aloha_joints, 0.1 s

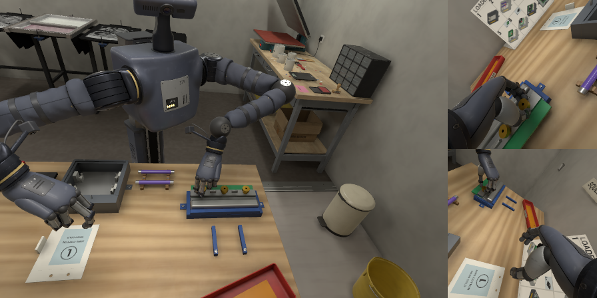R joints 122 116 -99 118 107 -82 -32, 326 -462 199, 0 0 -100, 80 60 0, 62, tips 15 8 125, 24 86 125, 6 86 125, -10 40 66, -22 39 60. L joints 90 17 -105 119 53 -52 54, 378 -94 67, -1 1 -100, -47 88 1, 19, tips 16 -30 124, 24 -64 125, 5 -65 124, -10 -41 57, -21 -41 52. Torso joints 699. Base. Camera 733 -496 670, -46 64 -61, 74 66 13
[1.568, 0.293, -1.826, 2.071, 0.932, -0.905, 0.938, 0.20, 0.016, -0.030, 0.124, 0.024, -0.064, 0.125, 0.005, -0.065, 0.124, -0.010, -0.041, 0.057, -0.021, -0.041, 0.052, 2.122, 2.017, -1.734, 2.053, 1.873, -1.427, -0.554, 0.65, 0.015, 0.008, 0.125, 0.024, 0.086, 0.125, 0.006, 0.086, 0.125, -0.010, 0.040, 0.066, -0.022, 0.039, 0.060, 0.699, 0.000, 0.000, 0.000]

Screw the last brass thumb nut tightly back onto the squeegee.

[1.634, 0.309, -1.882, 1.990, 1.239, -0.673, 0.441, 0.05, 0.015, -0.043, 0.120, 0.022, -0.058, 0.123, 0.005, -0.059, 0.123, -0.010, -0.041, 0.057, -0.021, -0.042, 0.051, 2.123, 2.014, -1.730, 2.051, 1.875, -1.431, -0.552, 0.65, 0.015, 0.008, 0.125, 0.024, 0.086, 0.125, 0.006, 0.086, 0.125, -0.010, 0.040, 0.065, -0.021, 0.039, 0.060, 0.698, 0.000, 0.000, 0.000]
